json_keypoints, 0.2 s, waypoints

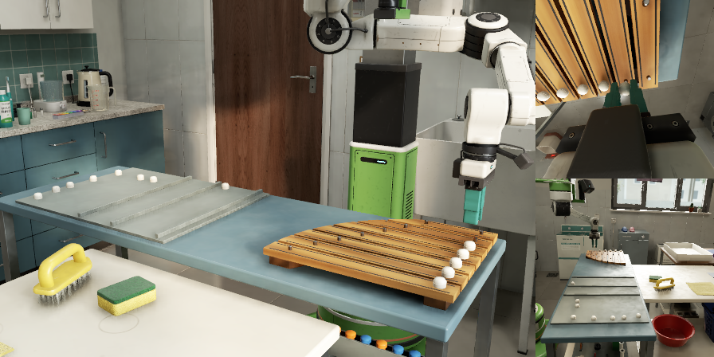R 518 433 86, 0 -1 -100, -100 0 0, 21. Base. Camera 1677 675 470, -81 -52 -27, -54 84 0
{"arm": {"points": [517.7, 433.8, 206.4, 538.1, 432.9, 86.4, 497.4, 433.0, 86.4]}, "base": [0.0, 0.0, 0.000]}

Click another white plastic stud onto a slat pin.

{"arm": {"points": [516.3, 442.2, 199.3, 526.4, 442.1, 79.3, 506.4, 442.2, 79.3]}}
